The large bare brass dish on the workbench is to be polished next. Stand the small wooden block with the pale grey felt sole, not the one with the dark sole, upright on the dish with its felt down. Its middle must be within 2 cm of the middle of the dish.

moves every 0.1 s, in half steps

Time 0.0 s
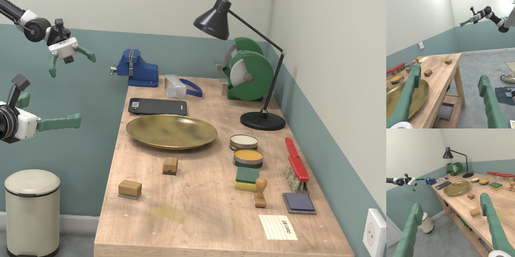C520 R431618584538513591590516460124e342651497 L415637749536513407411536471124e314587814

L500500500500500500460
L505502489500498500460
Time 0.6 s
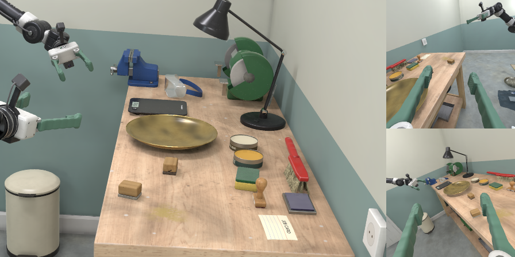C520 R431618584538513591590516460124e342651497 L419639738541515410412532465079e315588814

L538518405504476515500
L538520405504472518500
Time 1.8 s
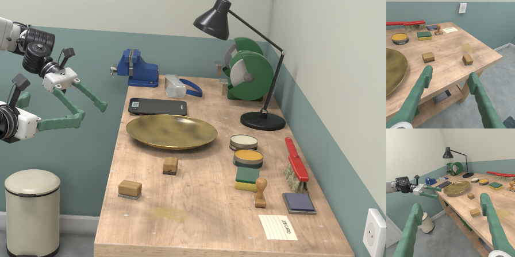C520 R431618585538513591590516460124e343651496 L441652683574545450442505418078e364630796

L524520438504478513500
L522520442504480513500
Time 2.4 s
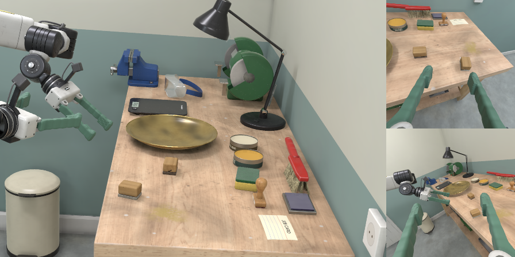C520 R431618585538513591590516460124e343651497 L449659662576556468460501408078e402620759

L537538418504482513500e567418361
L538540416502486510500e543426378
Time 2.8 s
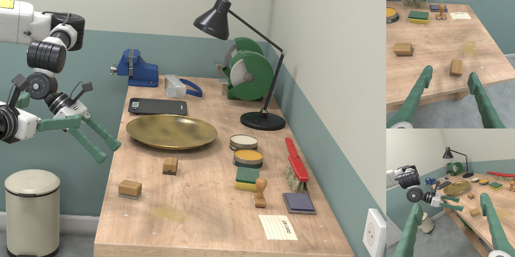C520 R431618584538513591590516460124e343651496 L459669641576561477470501405078e412605732

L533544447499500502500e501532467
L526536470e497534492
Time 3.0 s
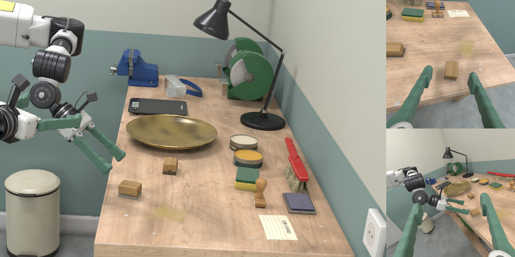C520 R431618584538513591590516460124e343651496 L463673636576561478471501404078e413608727

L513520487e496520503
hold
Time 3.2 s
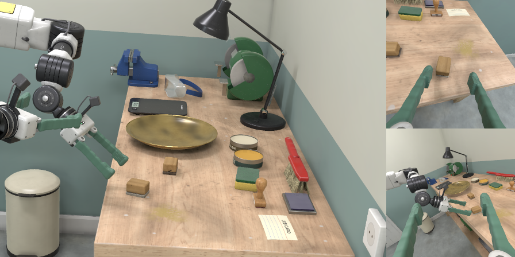C520 R431618584538513591590516460124e342651496 L464675635576561477471501404078e413610726

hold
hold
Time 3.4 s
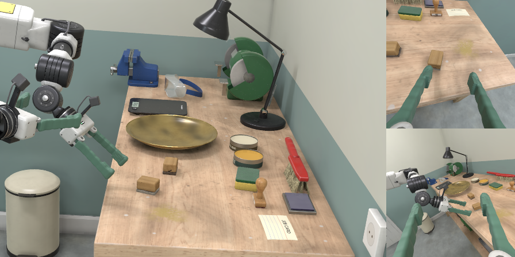C520 R431618584538513591590516460124e342651497 L464675635576561477470501404078e412610727

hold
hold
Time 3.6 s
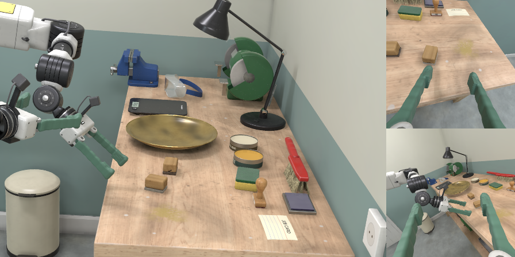C520 R431618584538513591590516460124e342651497 L464675636575561477470500405078e412610727

hold
L514500512
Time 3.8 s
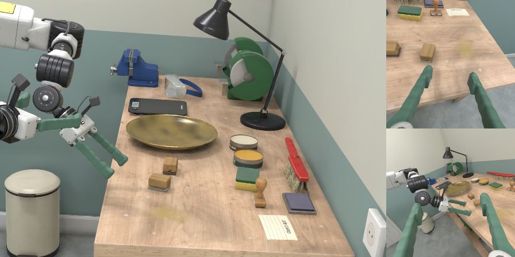C520 R431618584538513591590516460124e342651497 L464675636575561477470500405078e412610727

L533502528
L555502543
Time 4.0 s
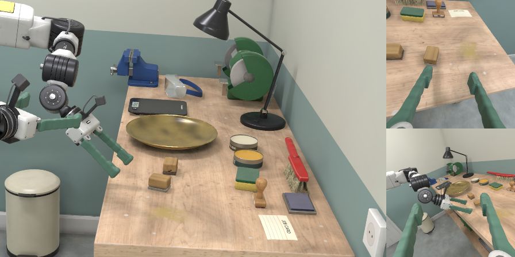C520 R431618584538513591590516460124e342651497 L469675639575562477470501404078e412610731

L572506554
L584520547498500499500
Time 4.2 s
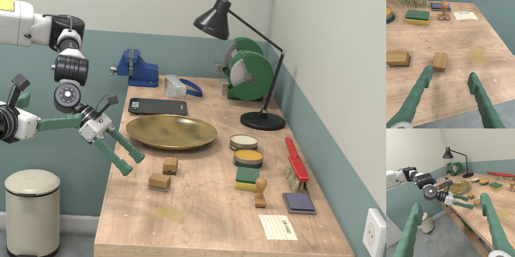C520 R431618584538513591590516460124e342651497 L477676645575562477471500404078e411608736

L587534532
L575544511e500508496
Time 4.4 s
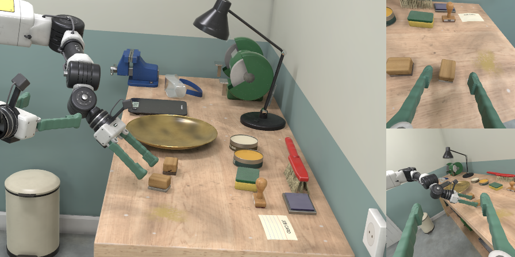C520 R431618585538513591590516460124e342651497 L487680648576561477471500404078e411609738

L558548496
L539540488
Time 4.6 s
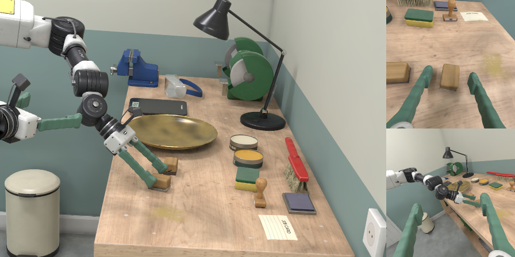C520 R431618584538513591590516460124e342651497 L492685647576561477471500404078e411610736

L525528490
L513514493
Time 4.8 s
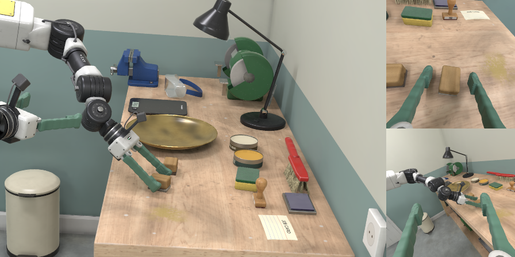C520 R431618584538513591590516460124e342651497 L495688646576561477471500404078e411612733

hold
hold
hold
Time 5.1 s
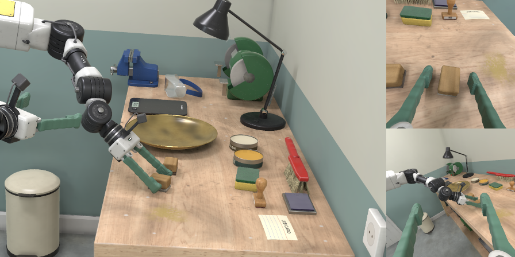C520 R431618584538513591590516460124e342651497 L495688646576561477471500404078e411612733

L499500502500500500460
L499500502500500500460
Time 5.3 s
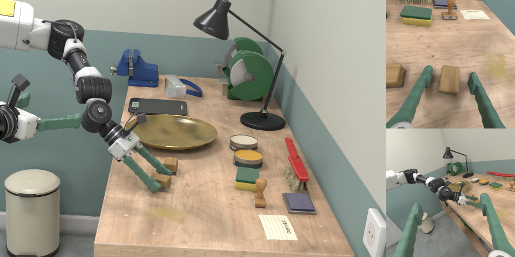C520 R431618584538513591590516460124e342651497 L495688646576561477471500404078e411612733

L500500500500500500460
hold
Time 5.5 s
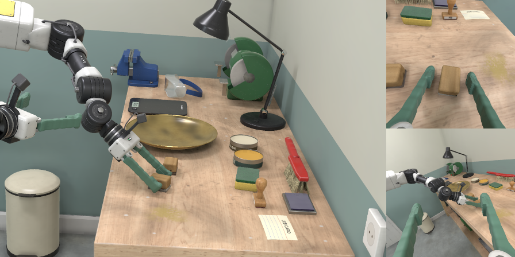C520 R431618584538513591590516460124e342651497 L495688646576561477471500404069e411612733

L500500500500500500460
L500500500500500500460
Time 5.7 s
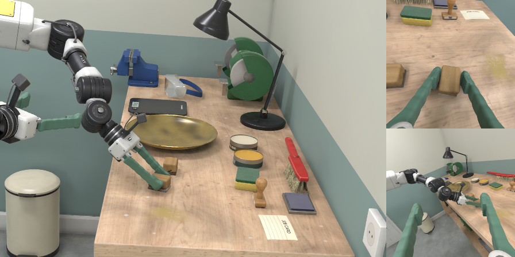C520 R431618584538513591590516460124e342651497 L495688646576561477470500404042e411612733

L500500500500500500460
L500500500500500500490
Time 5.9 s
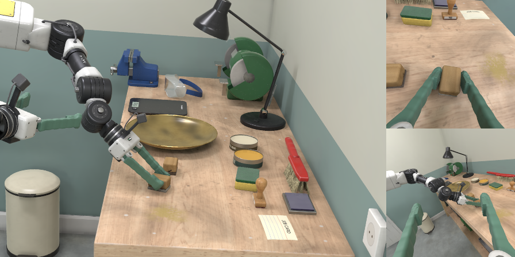C520 R431618584538513591590516460124e342651497 L495688646576561477470500404038e411612733

L500498500500500500490
L500484500500500500490
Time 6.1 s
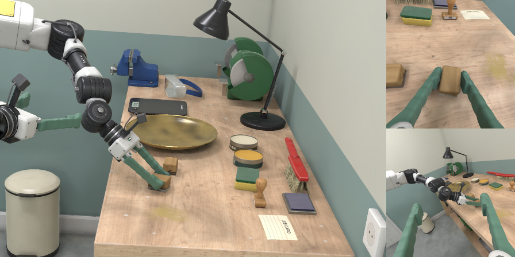C520 R431618584538513591590516460124e342651497 L495688646576561477470500404038e411612733

L500464504
L502444519
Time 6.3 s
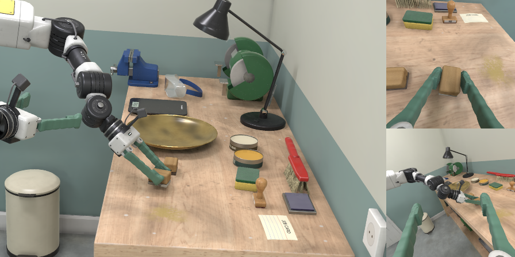C520 R431618584538513591590516460124e342651497 L495684647576561477470500404038e411610734

L504432538
L505438561500498500500
